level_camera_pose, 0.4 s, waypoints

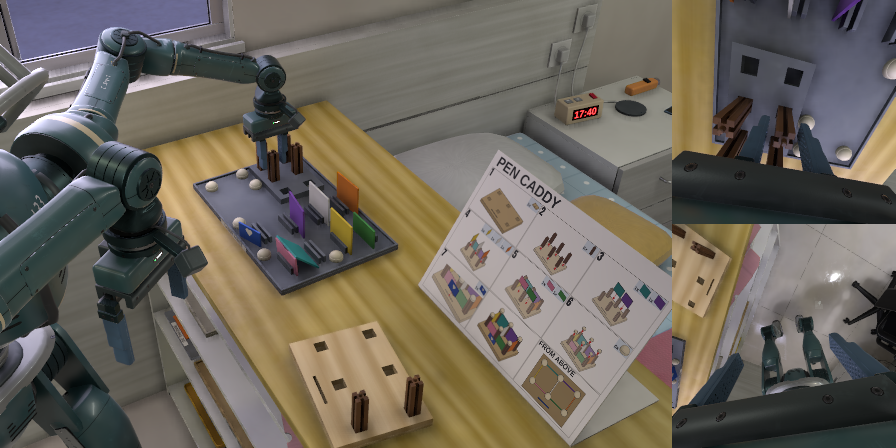R -217 649 663, 0 100 0, -37 0 -93, 110. L -135 908 1432, 0 100 0, -84 0 -54, 37. Base. Camera 980, 0 60 80, 100 -1 0
R446662416500600500463500407110 L466727608500600500416500446037 B500500500

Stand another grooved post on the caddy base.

L466727608500600500416500446000
